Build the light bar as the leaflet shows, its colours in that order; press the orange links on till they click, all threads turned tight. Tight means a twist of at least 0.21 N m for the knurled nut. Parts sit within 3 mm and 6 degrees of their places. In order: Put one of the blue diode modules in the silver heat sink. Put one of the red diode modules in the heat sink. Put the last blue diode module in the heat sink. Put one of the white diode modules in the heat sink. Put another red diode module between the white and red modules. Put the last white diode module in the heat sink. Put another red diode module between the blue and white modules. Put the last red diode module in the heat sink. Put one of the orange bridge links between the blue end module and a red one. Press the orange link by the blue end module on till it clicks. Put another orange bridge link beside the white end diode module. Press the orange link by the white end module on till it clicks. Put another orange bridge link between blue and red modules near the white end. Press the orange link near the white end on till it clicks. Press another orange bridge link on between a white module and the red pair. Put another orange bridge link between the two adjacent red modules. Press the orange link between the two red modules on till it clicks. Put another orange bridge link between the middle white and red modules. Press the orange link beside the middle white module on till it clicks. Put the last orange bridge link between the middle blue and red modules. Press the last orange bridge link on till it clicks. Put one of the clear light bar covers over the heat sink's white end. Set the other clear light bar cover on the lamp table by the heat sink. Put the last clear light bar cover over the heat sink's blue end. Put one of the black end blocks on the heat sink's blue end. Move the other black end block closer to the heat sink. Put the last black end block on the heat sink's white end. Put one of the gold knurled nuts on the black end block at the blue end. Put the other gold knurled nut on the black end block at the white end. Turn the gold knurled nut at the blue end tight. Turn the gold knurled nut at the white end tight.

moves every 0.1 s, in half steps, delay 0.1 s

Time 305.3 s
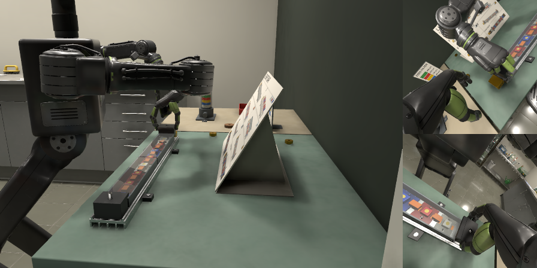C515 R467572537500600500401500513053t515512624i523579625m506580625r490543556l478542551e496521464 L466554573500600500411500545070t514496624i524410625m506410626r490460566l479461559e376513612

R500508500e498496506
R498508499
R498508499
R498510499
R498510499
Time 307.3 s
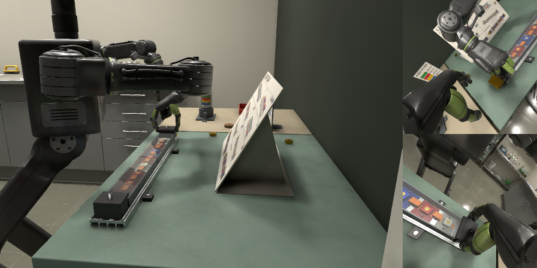C515 R467574538500600500401500512053t515511624i524578625m507580625r490543556l478542551e495521465 L466554572500600500411500545070t514496624i524410625m506410626r490460566l479461559e376513612

R499508502
R499510502
hold
hold
R498498499
hold
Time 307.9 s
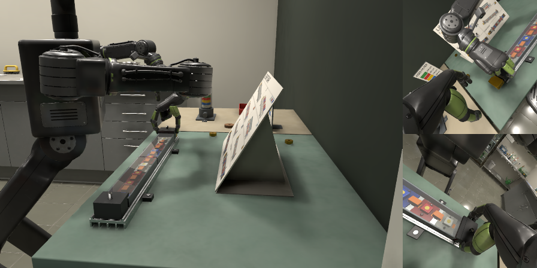C515 R467576538500600500401500512053t516511624i524578625m507579625r490543556l478542551e495522465 L465554572500600500411500545070t514496624i524410625m506410626r490460566l479461559e376513612

hold
Rt500522497m499490498
R498498499
hold
R498498499
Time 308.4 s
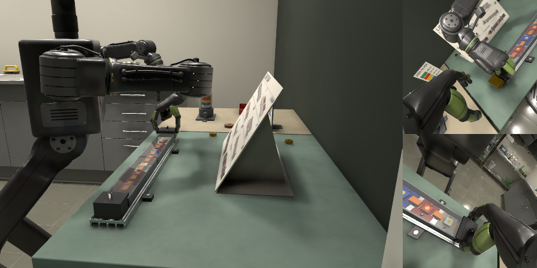C515 R467575538500600500401500512053t516511624i524578625m507579625r490543556l478542551e495522465 L466554573500600500411500545070t514496624i524410625m506410626r490460566l479461559e376513612

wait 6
R498502499t500512499i499495499m500494499 Lt501489500i500511500m500511500
R499506502t500501500i500499500m500499500 Lt501488500i500512500m500512500
Rt500498500i500502500m500502500 Lt500489500i500512500m500512500
Rt499497500i500504500m500504500 Lt500497500i500505500
R498494499t499493500i500511500m500510500r500499502l500499501 Lt500498500i500504500m500504500
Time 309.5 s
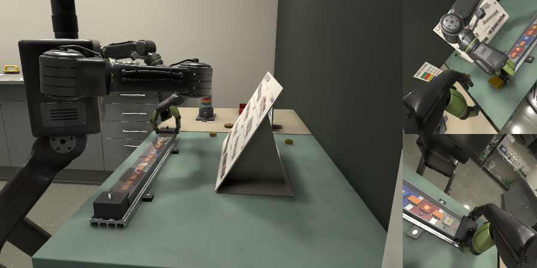C515 R467576538500600500401500512057t516509624i524580625m507581625r490543556l478542551e495522465 L465554573500600500411500545046t515484624i524423626m506423626r490460566l479461559e376513612

R500482497t499493500r500498504l500498504 Lt500497500
R498472496t499497500i500505500m499505500r500499503l501497504 Lt500496500
R502466494500502500500r500499506l501499505 Lt500495500i499504500m500503499r500500499
R524462494501516498500t500502500 Lt500499500i500501500m500500499r500500499
R548462491501534498500r500499505l500500503 Lr500501500
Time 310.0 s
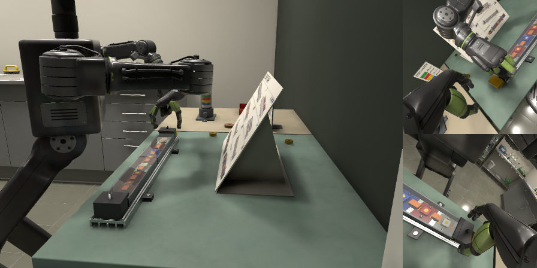C515 R468570538500600500401500514071t515503624i524589625m506590625r490541562l478539556e496520465 L465554573500600500411500545037t515480625i524428626m506427625r490460566l479461559e376513612

R564476487500548500500r500500502e521482452 Li500498500m500499500r500500501
R570490487500558500500r500500502l500500502e522482445 Li500499500
R570498490500562500500e519486445
R566500497501562498500l501500501
R562496509501562498500
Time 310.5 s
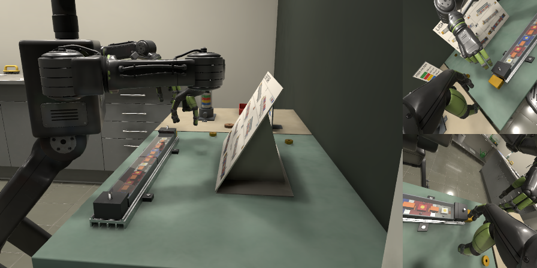C515 R484566536500600499417500556070t515504624i524589625m506589625r490541566l478539559e501515451 L466554572500600500411500545039t515481625i524426626m506426625r490460567l479461560e376514612

R558498516501562498500
R553498528501562498500e500474494
R546498538501562498500
R539496547501562498500
R535498554501562498500
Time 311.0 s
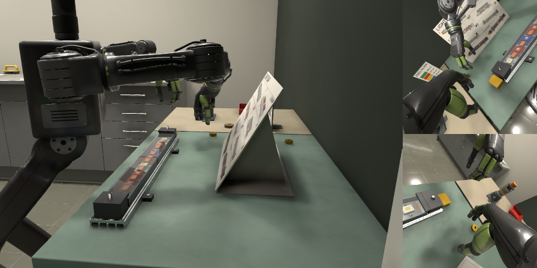C515 R502566544500600499469501595070t515504624i524589625m506589625r490541566l479539559e502510447 L466554573500600500411500545039t515481625i524426626m506426625r490460567l479461560e376514612

R531506559501562498500
R528514559501562498500e481496555
R523532549501556498500e484524552
R517550536501548498500e485536548
R508548518501530498500e491540532
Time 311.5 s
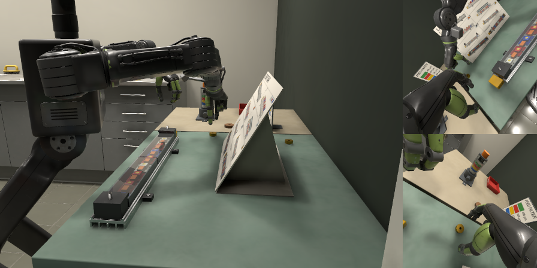C515 R510572559500600499524501597070t515504624i524589625m506590625r490541566l479539559e498508460 L466554573500600500411500545039t515481625i524426626m506426625r490460567l479461560e376513612

R500534503501514498500e498538511
R497518497e500526503
hold
hold
hold
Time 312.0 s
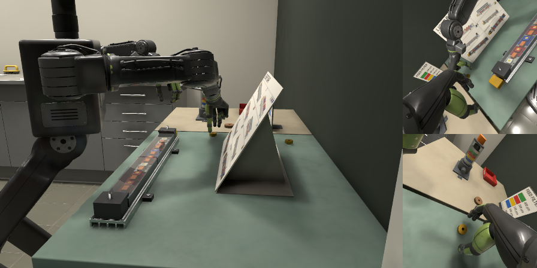C515 R511579560500600500534500594070t515504624i524589625m506589625r490541566l479539559e497515463 L466554572500600500411500545039t515481625i524426626m506426625r490460567l479461560e376513612

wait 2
R497500500t500512500i500488500m500488500
R494504500e498516506
R493512502500502500500t500511500i500489500m500488500e496524510
R494518500t500503500i500495500m500495500e496524507
R497520500t500502500i500496500m500496500e496524507
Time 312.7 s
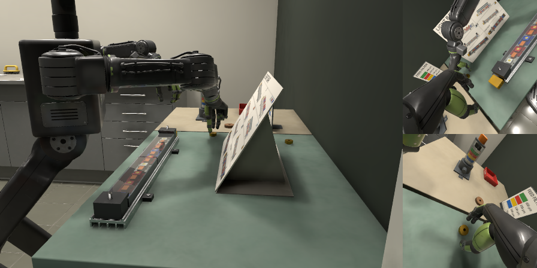C515 R510580561500600500534500594047t515515625i524577626m506578625r490541566l479539559e496518463 L466554573500600500411500545039t515481625i524426626m506426625r490460567l479461560e376513612

R498522499t500503500e496528505
R497514497t500501500e497524503
R497510497t500508499i499496499m500496499r500500499l500500499e497518503
Rt500502500i500500499m501500500r500499500l500499500e497512503
Ri500501500m500501500
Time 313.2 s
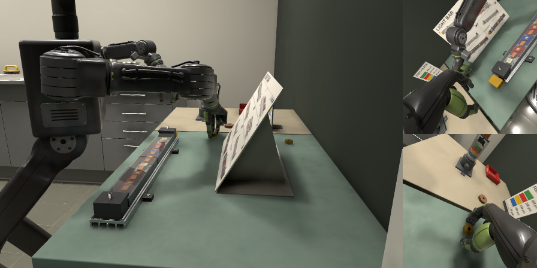C515 R510585561500600500535500594038t515519624i524573625m506573625r490541566l479539559e496524463 L466554573500600500411500545039t515481625i524426626m506426625r490460567l479461560e376514612

Rt500498500r500500501l500500501
hold
Rt500504500i500496500m500495500
R501496498
R501494498i500496500m500495500e497510503
Rt500504500i500496500m500495500e497516503
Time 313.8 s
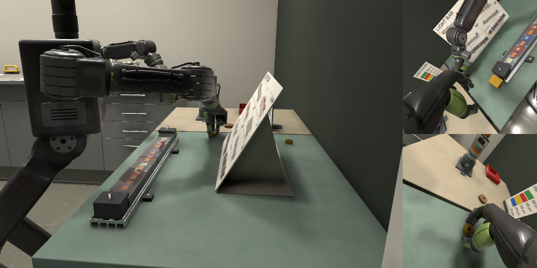C515 R510585562500600500535500594034t515522624i524572625m506571625r490540567l478539560e496524463 L466554573500600500411500545039t515481625i524426626m506426625r490460567l479461560e376513612

Rt499504500i500496500m500495500
Ri500496500m500495500e497512503
R500496497t500499500i500496500m500501500
Rt500499500i500496500m500501500e497512500
Ri500495500
